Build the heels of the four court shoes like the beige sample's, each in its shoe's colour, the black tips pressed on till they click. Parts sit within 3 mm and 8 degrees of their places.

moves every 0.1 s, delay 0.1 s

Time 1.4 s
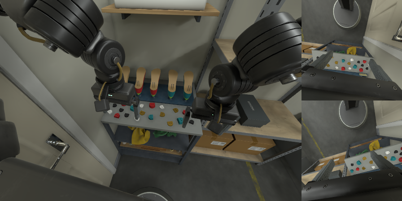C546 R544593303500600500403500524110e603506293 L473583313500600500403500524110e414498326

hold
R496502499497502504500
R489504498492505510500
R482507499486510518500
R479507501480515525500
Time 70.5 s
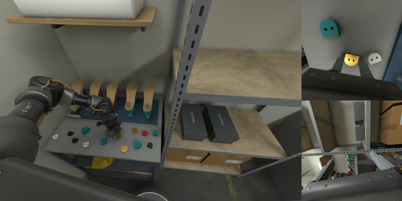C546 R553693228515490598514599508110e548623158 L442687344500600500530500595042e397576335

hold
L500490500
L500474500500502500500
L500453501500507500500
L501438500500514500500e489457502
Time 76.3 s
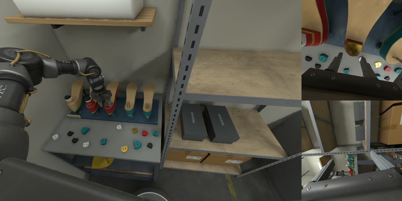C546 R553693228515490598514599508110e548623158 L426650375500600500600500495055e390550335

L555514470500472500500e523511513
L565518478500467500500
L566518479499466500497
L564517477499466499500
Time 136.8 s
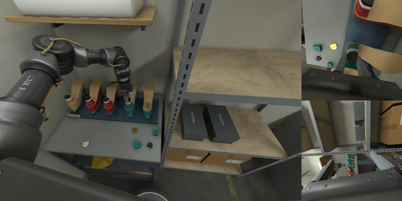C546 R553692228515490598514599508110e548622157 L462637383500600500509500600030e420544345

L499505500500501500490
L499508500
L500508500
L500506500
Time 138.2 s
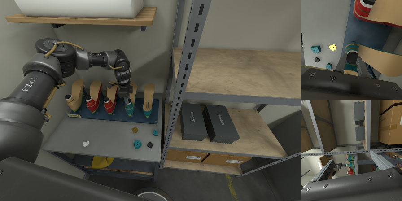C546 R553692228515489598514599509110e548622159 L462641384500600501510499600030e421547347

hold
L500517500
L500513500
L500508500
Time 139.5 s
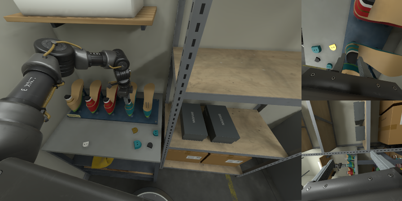C546 R553692228515490598514599508110e548622157 L462640383500600500510500599043e420546345

hold
hold
hold
L500491500
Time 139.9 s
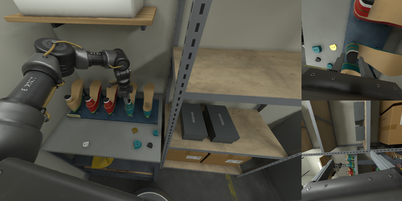C546 R553692228515490598514599508110e548622157 L462640382500600500511500599043e420546345

L501484498500500500503
L501485486500499500500
L502494470500498500506e484494496
L503500454500498500500e480497495
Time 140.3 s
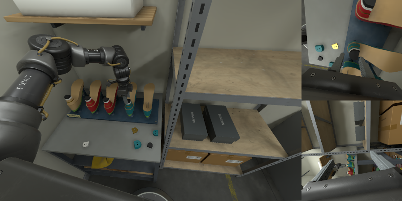C546 R553692228515490598514599508110e548622157 L462636377500600500509500600049e416543344

L504504444500497500504e481501495
L508514442500495500500e486508497
Re500501500 L511526444500493500504
L515537451499491500500
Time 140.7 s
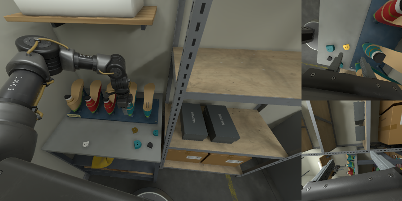C546 R553691228515489598514599508110e548621157 L465640355500600501503499600057e412545344

L517544458499490500504
L517549461499489500500
L517549461500489499504
L517547462500489499500
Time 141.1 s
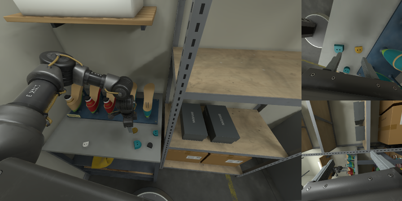C546 R553692227515490598514599508110e548622157 L472659339500600500488500599065e419561345

L516546463500490500500
L512539473500492500500
L507531484500495500500
L503517494
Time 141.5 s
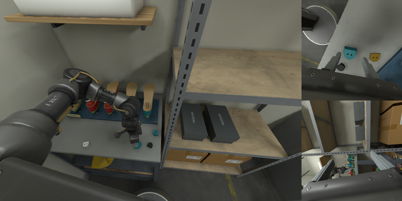C546 R553692228515490598514599508110e548622157 L476675328500600500477500597065e426575344

L500507498
hold
hold
hold
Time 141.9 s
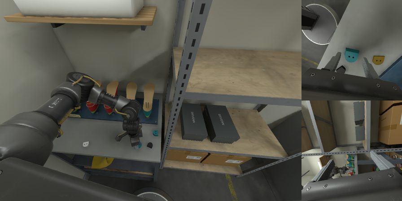C546 R553692228515490598514599508110e548622158 L476676327500600500477500597065e426577343

L501510500e502505499
L501520500e503512497
L500524500e503515496
L500520500500500500485e502513496
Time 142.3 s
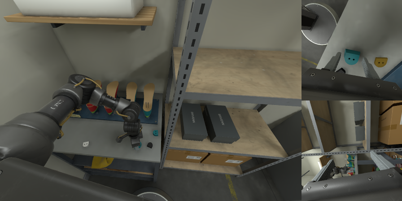C546 R553692228515490598514599508110e548622158 L477682327500600500477500597065e427581342

L500513500e501507498
hold
L501501500
L501501500500500500496
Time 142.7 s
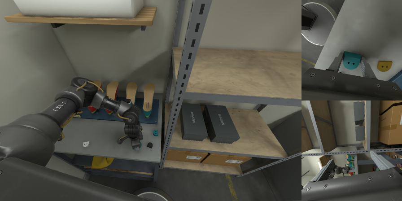C546 R553692228515490598514599508110e548622158 L477686327500600500477500597051e428582342

hold
L500501500
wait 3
L500485500500501500500
L500468500500504500500
L501447501500513500500
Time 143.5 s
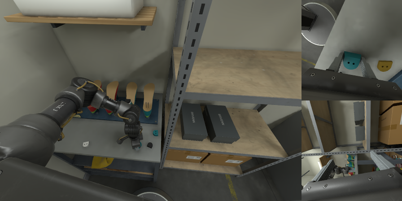C546 R553692228515490598514599508110e548622157 L477682327500600500478500598051e427579343

L500437500500522500500
L501431504500531500500e499443509
L502433509499537501500e500440507
L507442522499543501500
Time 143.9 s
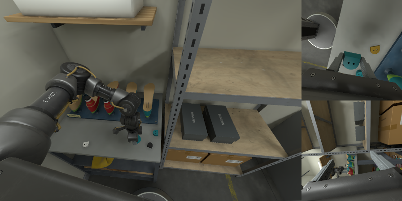C546 R553692228515490598514599508110e548622158 L477658328501600501510499599051e426558346

L512454535500547501500
L516467549500550500500
L518478557500551500500e514475500
L520485561500552500500e523479500
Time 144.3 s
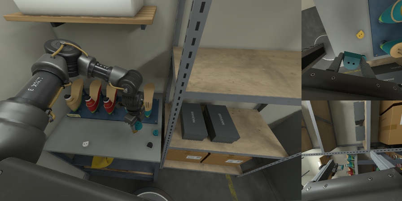C546 R553691228515490598514599508110e548621157 L482640343500600499568501573051e429544347

L521488563501551500500e530482500
L521493564501548499500
L520497563501543499500
L516502553501532500500
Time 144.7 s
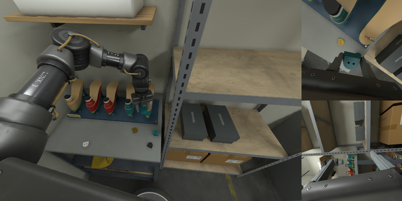C546 R553692228515490598514599508110e548622158 L490637368500600499599500516051e442540346

L513503540501521500500
L507503522501511500500
hold
hold
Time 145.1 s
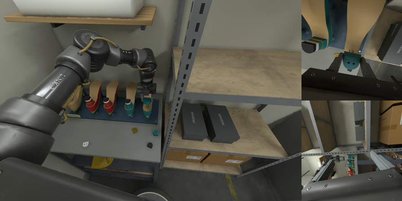C546 R553692227515490598514599508110e548622157 L495637381500600499599500490051e451542345

hold
hold
hold
hold
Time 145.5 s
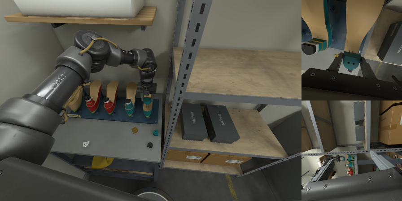C546 R553692228515490598514599508110e548622157 L495638381500600500599500489051e451542345

L500501500
hold
hold
hold
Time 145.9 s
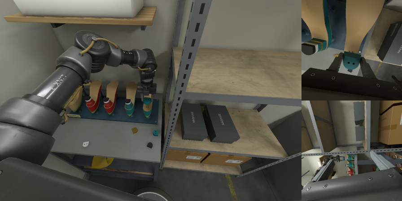C546 R553692228515490598514599508110e548622157 L495638381500600500599500489051e451542345

L500501500
L500504500
L499509500500499500500
L500515500
L500523500
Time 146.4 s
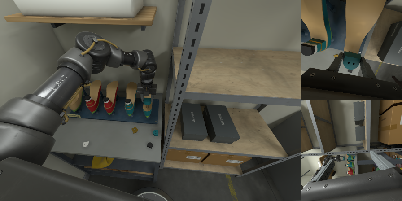C546 R553692228515490598514599508110e548622158 L495640381500600500599500490051e451544346

L500529500
L500530500
L500527500
L500517500
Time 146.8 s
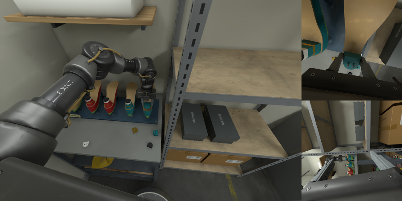C546 R553692228515490598514599508110e548622157 L494651381500600500600500490051e453553346

hold
hold
hold
L500500500500500500513
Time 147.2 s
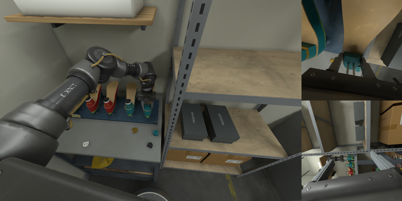C546 R553692228515490598514599508110e548622158 L495654381500600500600500490051e454554346

hold
hold
hold
hold
hold
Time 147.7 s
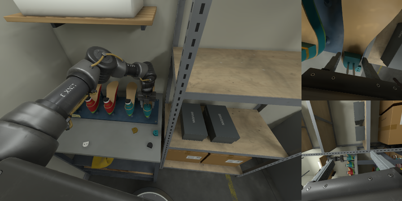C546 R553692228515490598514599508110e548622157 L495654381500600500600500490064e454554346

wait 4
L500485500
L500470499
L499456492e489464500
L497455481500498500496
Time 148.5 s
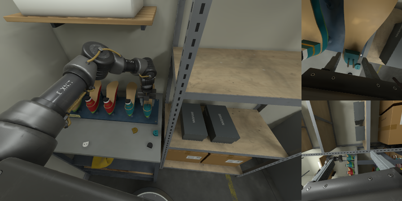C546 R553692227515490598514599508110e548622157 L494645380500600500600500490064e451546346

L493471464500495500500
L488495452499491500493
L480524456499486500500
L474542469499482500500
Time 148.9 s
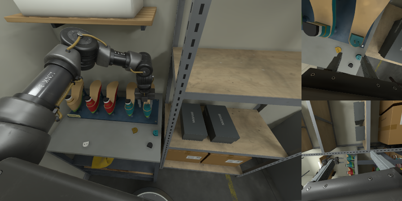C546 R553692228515489598514599508110e548622158 L491639367500600501600500499057e442540346

L471554478499480500500
L471556482499480500496e477540500
L470556483500481500500e479538498
L472553484500482500500
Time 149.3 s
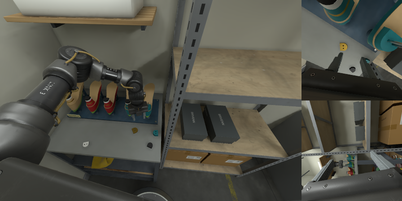C546 R553692227515490598514599508110e548622157 L478662357500600500596500528053e430557347

L479544487500487500500
L487533493500491500500
L495518498
L499507499
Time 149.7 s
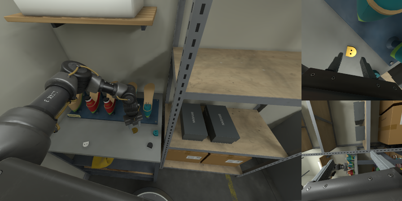C546 R553692228515490598514599508110e548622157 L472676354500600500591500542053e426567345

hold
hold
hold
L499510501
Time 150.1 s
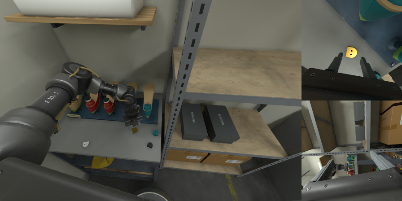C546 R553692228515490598514599508110e548622158 L472676354500600500591500541053e426568345

L500520501500499500500
L500524500
L500521500500500500482
L500513500
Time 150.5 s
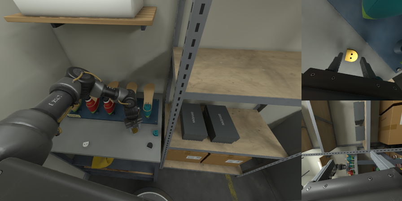C546 R553692228515490598514599508110e548622157 L472684354500600500591500542051e427574344

hold
hold
hold
L501501500501499499497
hold
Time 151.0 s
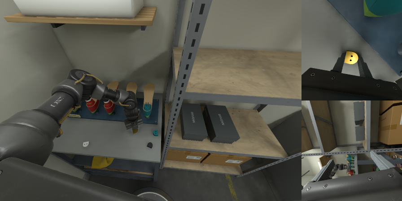C546 R553692228515490598514599508110e548622158 L472685354500600500591500542038e428575344

L500501500500500500500
hold
L500501500500500500500
hold
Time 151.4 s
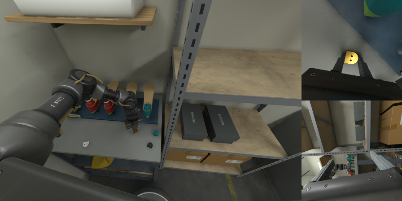C546 R553692228515490598514599508110e548622158 L472685354499600500591501542038e428575344

hold
L500486499500501499500
L500469498500505500500
L500450494500514500500e491460506
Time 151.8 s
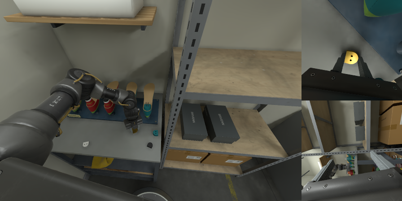C546 R553692227515490598514599508110e548622157 L472680353500600500592500540038e426571344

L500443488500524500500e491453505
L504443490500535500500e497453504
L508451495500544500500e504456502
L512462501499549500500
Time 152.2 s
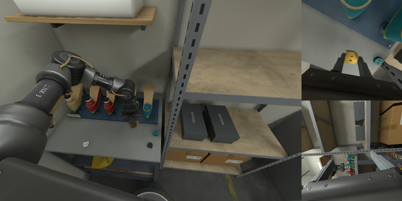C546 R553692228515489598514599508110e548622158 L473659350500600501600500497038e424553347

L514469505499550500500
L515473507499550501500
L515473507500550501500
L515473507500549500500
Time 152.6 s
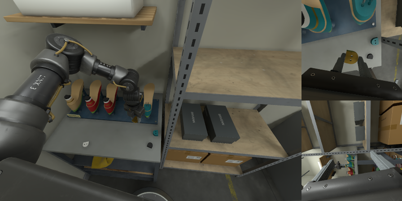C546 R553692228515490598514599508110e548622157 L479647352500600500575500434038e430542346

L515473510500549500500e515473497
L518476519500549500500e519478497
L521480530500548500500e522487498
L523489545500539500500e526502500
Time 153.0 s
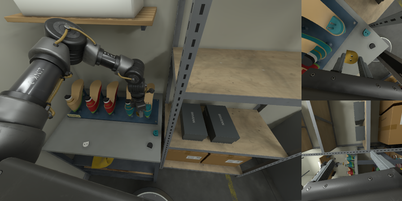C546 R553692228515490598514599508110e548622158 L486638360500600500519500402038e437533345

L523497553500528500500e531515502
L518503548500517500500
L513503537500511500500
L507503520
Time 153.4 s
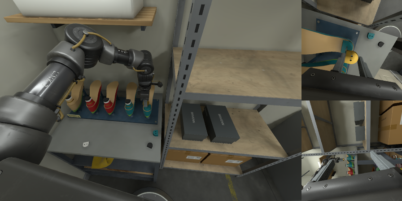C546 R553692227515490598514599508110e548622158 L493638377500600500490499400038e449539345

hold
L499500500
hold
hold
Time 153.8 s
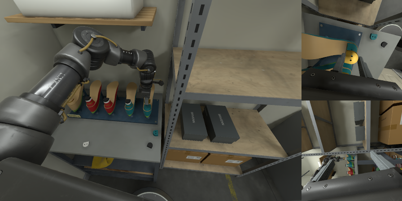C546 R553692228515490598514599508110e548622158 L494638379500600500489500401038e451539345

hold
L501502500500501500500
L501505500500502500500
L501508500e501510501
